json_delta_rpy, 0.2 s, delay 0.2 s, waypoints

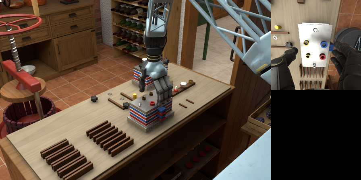R 748 -193 155, 0 0 -100, -100 -2 0, 117, tips 0 -73 176, 30 67 178, 0 67 178, -30 67 178. Base. Camera -8 564 810, 65 -56 -51, -66 -75 -1

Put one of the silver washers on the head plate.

{"arm": {"position": {"x": 0.0, "y": 0.0, "z": 28.0}, "rotation": {"roll": 0.0, "pitch": 0.1, "yaw": 0.4}, "grip": 0.81, "thumb": {"thumb_x": 0.0, "thumb_y": -0.4, "thumb_z": -0.1}, "index": {"index_x": 0.0, "index_y": 3.8, "index_z": -0.1}, "middle": {"middle_x": 0.0, "middle_y": 3.8, "middle_z": -0.1}, "ring": {"ring_x": 0.0, "ring_y": 3.8, "ring_z": -0.1}}, "base": {"forward": -0.2, "left": 0.0, "turn_left": 0.1}}
